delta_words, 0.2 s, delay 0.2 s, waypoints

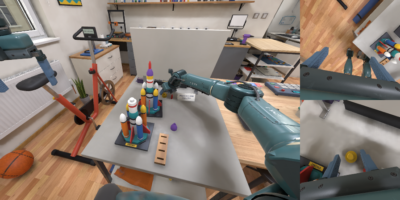R 105 446 661, -26 82 51, 89 1 45, 54. L -346 163 284, 0 100 0, 95 0 30, 110. Base. Camera 487, 0 62 79, 100 0 0

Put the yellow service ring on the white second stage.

R down 23 tipaway 0 L right 0 B500500500
